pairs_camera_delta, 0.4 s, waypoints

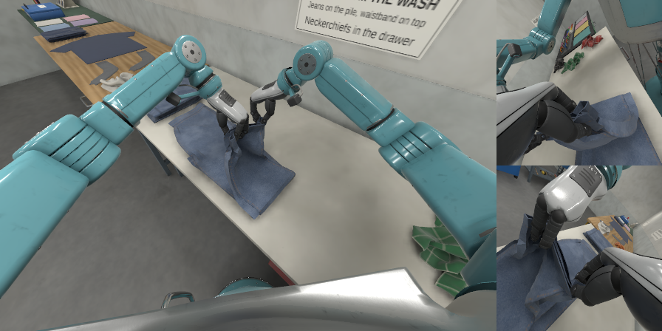R 43 -141 554, 0 61 79, -86 -40 31, 0, tips 17 45 122, 19 58 126, 4 53 123. L -40 -79 504, 0 62 79, -95 -25 19, 0, tips 15 -35 125, 22 -49 125, 2 -47 126. Base. Head -8 52. Camera 1388, 0 -62 -79

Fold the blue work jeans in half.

R: position x=+2 y=+3 z=-2 rotation rx=+0.1 ry=+0.1 rz=+0.0 thumb thumb_x=+2 thumb_y=+22 thumb_z=-11 index index_x=+0 index_y=-22 index_z=-10 middle middle_x=+1 middle_y=-6 middle_z=-3 | L: position x=+2 y=+3 z=-2 rotation rx=+0.1 ry=+0.0 rz=+0.0 grip=+1 thumb thumb_x=+3 thumb_y=-33 thumb_z=-15 index index_x=-3 index_y=+22 index_z=-11 middle middle_x=+3 middle_y=+10 middle_z=-6 | base forward=+2 left=+2 turn_left=-0.1
